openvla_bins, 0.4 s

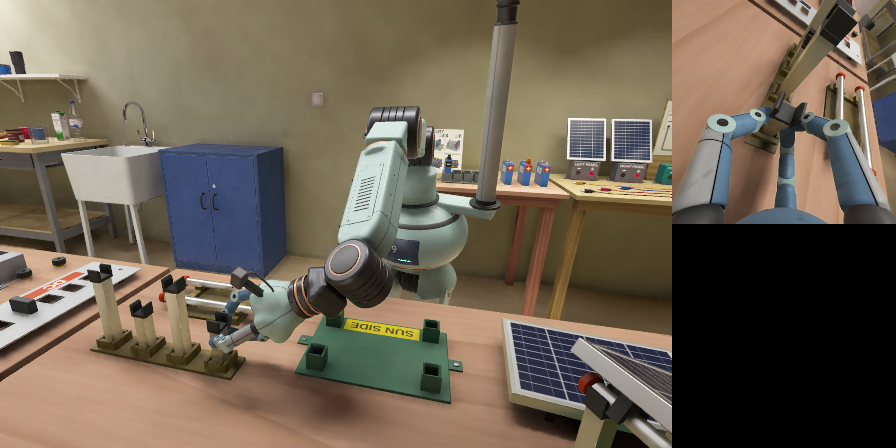R -178 174 575, -84 42 35, 24 -29 93, 13, tips 0 -22 147, 6 8 142, -6 8 142. Base. Camera 416, 1 -95 -32

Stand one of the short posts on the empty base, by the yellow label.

135 104 124 128 128 128 0 128 129 127 130 127 129 126 127 128 128 128 128
